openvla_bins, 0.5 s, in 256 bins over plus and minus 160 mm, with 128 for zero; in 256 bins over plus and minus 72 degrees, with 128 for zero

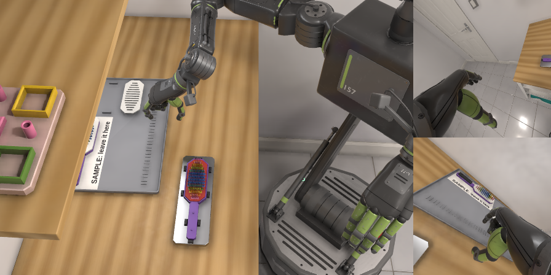R -119 -58 1324, 1 62 79, -100 -4 4, 44, tips 15 7 120, 15 87 121, 6 44 74, -10 40 66, -21 39 59. L 286 139 820, 1 61 79, 70 -57 43, 96, tips 15 12 123, 21 -106 124, 4 -106 125, -13 -107 122, -28 -104 102. Base. Camera 1087, -1 -61 -79

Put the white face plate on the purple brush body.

59 62 183 128 128 128 116 128 128 128 128 128 128 128 128 128 128 128 128 128 128 128 128 128 128 128 128 128 255 128 128 128 128 128 128 128 128 128 128 128 128 128 128 128 128 128 128
